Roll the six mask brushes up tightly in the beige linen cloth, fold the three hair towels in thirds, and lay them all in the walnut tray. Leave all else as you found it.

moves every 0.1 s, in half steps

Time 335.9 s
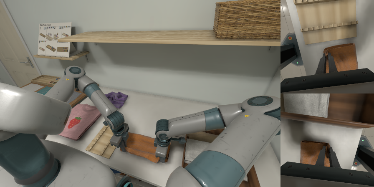C533 R519680355502600507463508407016e588574325 L463680373503600507537493593009e403574416

R499504498498500501493
hold
L497504497500500500497
L497504497500500500497
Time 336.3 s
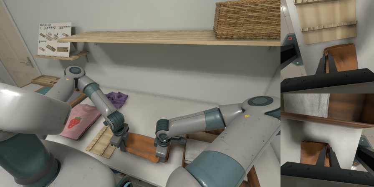C533 R519680355502600507464507407014e588573325 L463680373503600507537493592009e403574416

R499506498500502500494 L497504497498500501497
L497504499499500503497
L497504499499498503497
L497504499498500501497
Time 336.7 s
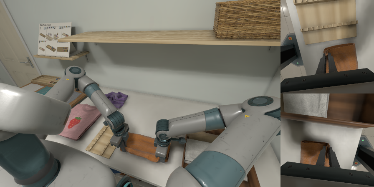C533 R519680355502600507463508407014e588574325 L463680373502600507537493592009e403574416

L497504497498500501497
L495504498500500500497
L497504497500500500497
L497504497500500500497
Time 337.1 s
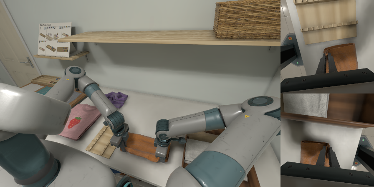C533 R519680355502600507463508407014e588574325 L463680373503600507537492593009e403574416

L497504499498500501497
L496504500498500501497
hold
L497504497498500501497
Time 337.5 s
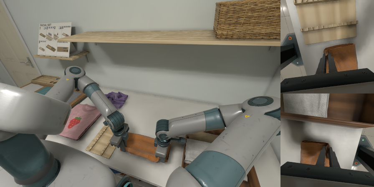C533 R519680355502600507463508407014e588574325 L463680373503600507537493592009e403574416

R501504497 L497502499
R502494499 L498490501
R503480501 L500478504
R502466506 L502464510500498500497
